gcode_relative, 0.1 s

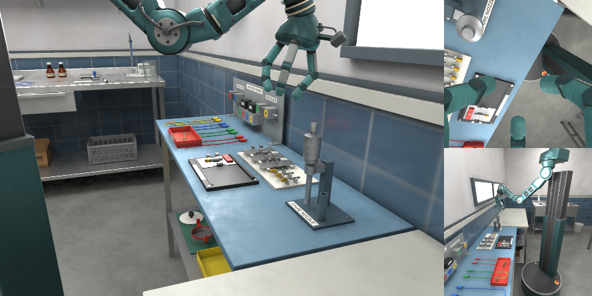R 343 -401 296, -22 16 -96, -76 59 27, 55, tips 0 -36 152, 31 18 152, -31 18 152. Base. Camera -303 -742 406, 74 59 -32, 62 -79 0

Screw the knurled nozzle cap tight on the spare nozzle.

G91 G1 X-0.3 Y0.0 Z0.3 A0.0 B0.0 C0.0 S55.9
